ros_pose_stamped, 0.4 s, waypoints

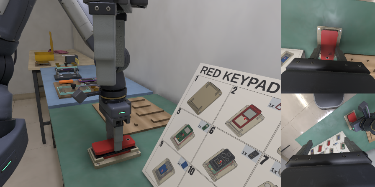R 443 -43 287, 0 0 -100, 0 100 0, 110. L 415 152 43, 0 0 -100, -47 88 0, 49. Base. Camera 481 -317 336, 1 95 -31, 100 0 3
right_pose: {position: {x: 0.4433, y: -0.0435, z: 0.2871}, orientation: {x: 0.000, y: -1.000, z: 0.000, w: 0.001}}
right_gripper: {position: 0.1100}
left_pose: {position: {x: 0.4152, y: 0.1524, z: 0.0434}, orientation: {x: -0.241, y: 0.970, z: -0.001, w: 0.001}}
left_gripper: {position: 0.0493}
base: {forward: 0.0000, left: 0.0000, turn_left: 0.000}

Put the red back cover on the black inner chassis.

right_pose: {position: {x: 0.4434, y: -0.0436, z: 0.2871}, orientation: {x: 0.000, y: -1.000, z: 0.000, w: 0.001}}
left_pose: {position: {x: 0.4150, y: 0.1523, z: 0.0355}, orientation: {x: -0.241, y: 0.970, z: -0.001, w: 0.001}}
left_gripper: {position: 0.0464}
